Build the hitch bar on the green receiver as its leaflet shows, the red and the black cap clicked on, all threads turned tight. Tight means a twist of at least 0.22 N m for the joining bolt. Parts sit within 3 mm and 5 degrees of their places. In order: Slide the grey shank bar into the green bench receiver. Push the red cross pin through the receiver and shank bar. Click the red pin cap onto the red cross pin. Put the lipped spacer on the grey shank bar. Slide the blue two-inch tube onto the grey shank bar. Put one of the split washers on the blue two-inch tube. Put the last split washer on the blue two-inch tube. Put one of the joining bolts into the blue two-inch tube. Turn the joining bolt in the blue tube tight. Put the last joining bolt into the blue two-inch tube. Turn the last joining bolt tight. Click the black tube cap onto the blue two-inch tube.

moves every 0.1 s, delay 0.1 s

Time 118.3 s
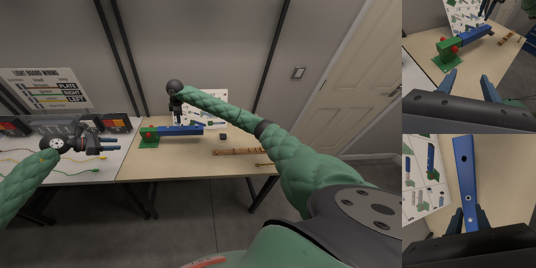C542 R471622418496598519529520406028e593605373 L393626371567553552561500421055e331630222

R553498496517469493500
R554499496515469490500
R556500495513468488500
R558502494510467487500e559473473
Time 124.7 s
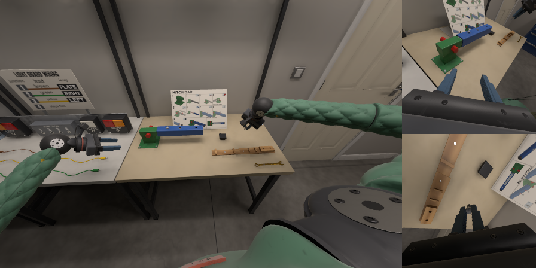C541 R560627411495589544420470552013e668564324 L392626372567553552561500421055e330631224

R433487508502468484500e456531557
R432486508502468484500
R433489508502468484500
R432491508501468484500
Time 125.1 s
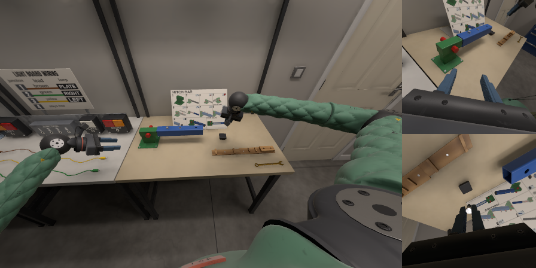C542 R531622415495589545401491508013e649576347 L392626371567553552561500421055e330630223

R434493507497468485500
R435494506492468485500
R439496504486469487500
R439498502482470489500
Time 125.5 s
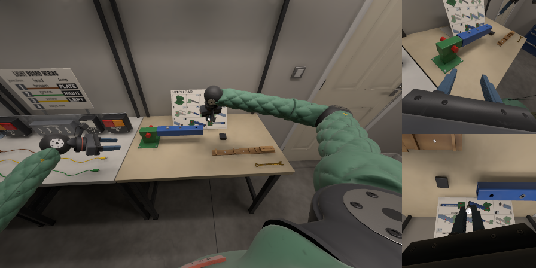C542 R504620418496594535409511461013e623580366 L392626371567553552561500421055e330630223

R440501502481471492500
R440504502481473494500
R442509503485480496500
R449515504490488498500
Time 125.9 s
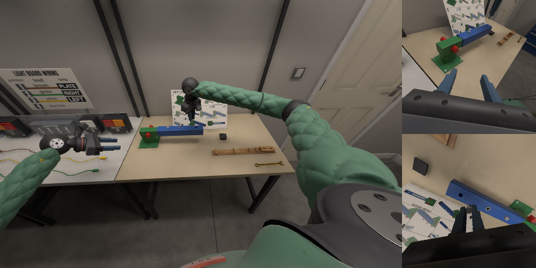C542 R478622420499600506434504425013e596582379 L392626371567553552561500421055e331630223

R465520503496494500500
R482520501
R496512500
hold
